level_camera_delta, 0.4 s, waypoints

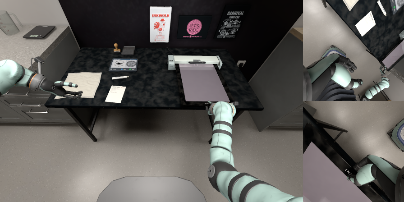R 345 633 483, 2 25 97, -1 97 -25, 0, tips 13 33 103, 18 44 106, 4 44 105. L -303 394 370, 100 -1 0, -1 -100 0, 30, tips 12 -18 104, 18 -61 105, 4 -61 105. Base. Head 0 48. Camera 677, 0 78 62, 100 0 0

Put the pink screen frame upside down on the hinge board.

R499502504499500500500t505532480i497475485m500488493 L499503505500500500501t500500500i500500500m500500500 B500500500 E500500
